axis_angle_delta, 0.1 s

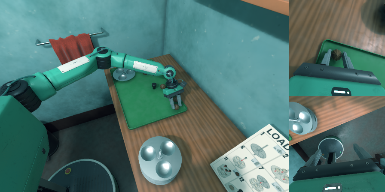R 451 -218 302, 0 0 -100, 0 -100 0, 110. L 763 295 30, 15 -50 -85, -95 -31 1, 37. Base. Camera 517 -195 706, 7 66 -74, 99 -16 -4

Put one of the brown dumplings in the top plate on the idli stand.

right position: 0.0 0.0 0.0
left position: 0.0 0.0 0.6; rotation: 0.55 -0.84 -0.01 0.4; gripper: 3.4
base: 0.0 0.0 0.0
